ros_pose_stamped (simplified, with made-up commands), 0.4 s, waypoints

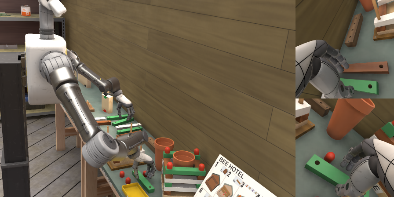R 470 -248 41, 0 0 -100, 99 14 0, 41, tips 14 22 134, 25 79 135, 6 79 135, -11 80 132. L 536 317 114, 0 0 -100, -70 71 0, 41, tips 14 -22 134, 25 -79 135, 7 -79 135, -11 -80 131. Camera -37 -1546 926, 34 88 -33, 94 -34 7
right_pose: {position: {x: 0.4702, y: -0.2482, z: 0.0414}, orientation: {x: -0.654, y: -0.756, z: 0.000, w: 0.002}}
right_gripper: {position: 0.0408}
right_thumb: {thumb_x: 0.0139, thumb_y: 0.0223, thumb_z: 0.1342}
right_index: {index_x: 0.0251, index_y: 0.0791, index_z: 0.1351}
right_middle: {middle_x: 0.0065, middle_y: 0.0795, middle_z: 0.1351}
right_ring: {ring_x: -0.0112, ring_y: 0.0796, ring_z: 0.1315}
left_pose: {position: {x: 0.5360, y: 0.3167, z: 0.1137}, orientation: {x: -0.381, y: 0.925, z: -0.001, w: 0.001}}
left_gripper: {position: 0.0407}
left_thumb: {thumb_x: 0.0139, thumb_y: -0.0222, thumb_z: 0.1341}
left_index: {index_x: 0.0248, index_y: -0.0792, index_z: 0.1354}
left_middle: {middle_x: 0.0065, middle_y: -0.0790, middle_z: 0.1351}
left_ring: {ring_x: -0.0112, ring_y: -0.0799, ring_z: 0.1313}

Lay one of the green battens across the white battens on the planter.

right_pose: {position: {x: 0.4717, y: -0.2483, z: 0.0182}, orientation: {x: -0.651, y: -0.759, z: 0.000, w: 0.001}}
right_gripper: {position: 0.0410}
right_thumb: {thumb_x: 0.0143, thumb_y: 0.0224, thumb_z: 0.1343}
right_index: {index_x: 0.0250, index_y: 0.0787, index_z: 0.1351}
right_middle: {middle_x: 0.0065, middle_y: 0.0790, middle_z: 0.1350}
right_ring: {ring_x: -0.0112, ring_y: 0.0793, ring_z: 0.1315}
left_pose: {position: {x: 0.5362, y: 0.3168, z: 0.1136}, orientation: {x: -0.381, y: 0.925, z: -0.001, w: 0.001}}
left_gripper: {position: 0.0410}
left_thumb: {thumb_x: 0.0138, thumb_y: -0.0223, thumb_z: 0.1341}
left_index: {index_x: 0.0248, index_y: -0.0797, index_z: 0.1354}
left_middle: {middle_x: 0.0065, middle_y: -0.0787, middle_z: 0.1351}
